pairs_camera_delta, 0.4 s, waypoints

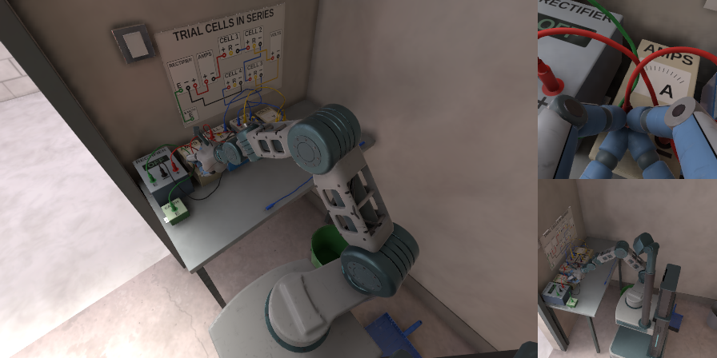R -246 -64 830, -64 7 76, 76 1 64, 5, tips 0 -14 156, 13 0 156, 0 9 154, -8 0 154. Base. Head -34 50. Camera 696, 0 -64 -77

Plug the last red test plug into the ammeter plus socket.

position x=+2 y=+6 z=+7 rotation rx=-1.0 ry=+1.1 rz=-1.0 grip=-5 thumb thumb_x=+0 thumb_y=+24 thumb_z=-16 index index_x=-35 index_y=+0 index_z=-28 middle middle_x=+0 middle_y=-30 middle_z=-24 ring ring_x=+29 ring_y=+0 ring_z=-23 | base forward=+0 left=+0 turn_left=+0.0
